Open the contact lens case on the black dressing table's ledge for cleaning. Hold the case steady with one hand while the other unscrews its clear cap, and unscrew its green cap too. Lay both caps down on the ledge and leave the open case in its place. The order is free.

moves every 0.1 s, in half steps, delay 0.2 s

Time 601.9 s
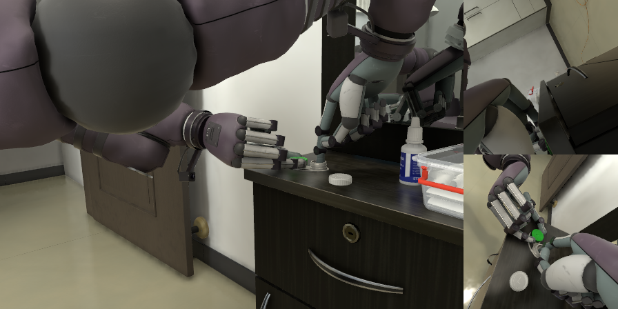C512 R543536392505599485468515594000t534588606i530617640m506531567r491530562l479530557e483499318 L525539408598521502497503600019t515494640i516454639m506465577r491468567l478468560e382504420

Lm500500496l500499497
L497498503m500500496r500499497l500499497
Ri500496502 L497498506
L496498510m500500496r500499497l500499497e499508501
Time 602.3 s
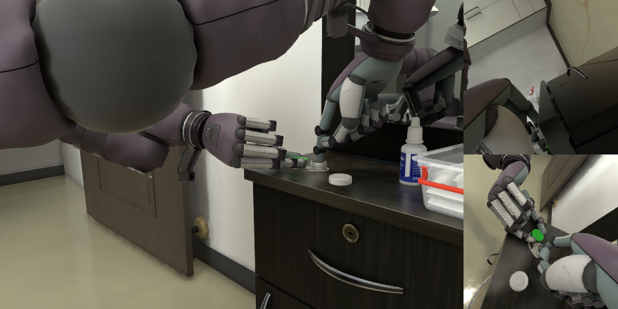C512 R543536392505599485468516594000t534588606i530617640m506531567r491530562l479530557e483499319 L525539408598521502497503600019t515493640i515454641m507465572r491467562l477466556e382504420

L495498512503500500500e501508501
L495498514503502500500m500499497r500499498l500499498
L495498514
L496498513t501489499m500499498r500498499
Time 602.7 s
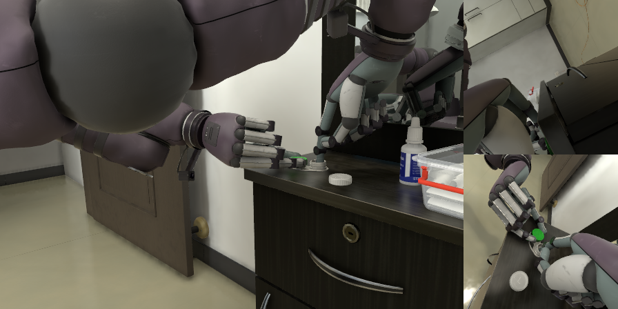C512 R543536392505599485468515594000t534588606i530619640m506531567r491530562l479530557e483499319 L525539409598521501498502600019t515493640i515454641m507464568r491465559l477465553e382505421

Ri499493503 L496498510
Ri499491503
hold
hold
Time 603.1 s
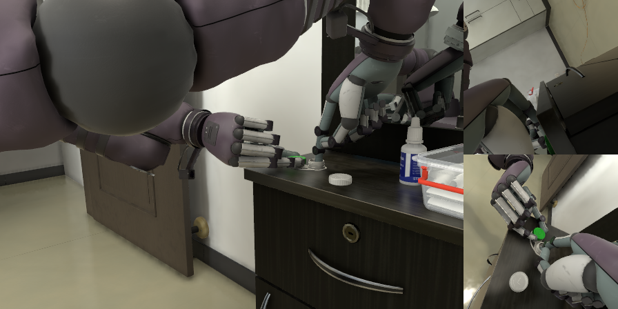C512 R543536392505599485468516594000t534588606i530622639m506531567r491530562l479530557e483499319 L524539410598521500499502600019t515493640i515454641m507463566r491464558l477465552e382505420

Ri499489504
Ri499488504
hold
Ri499487504
hold
Ri499487504
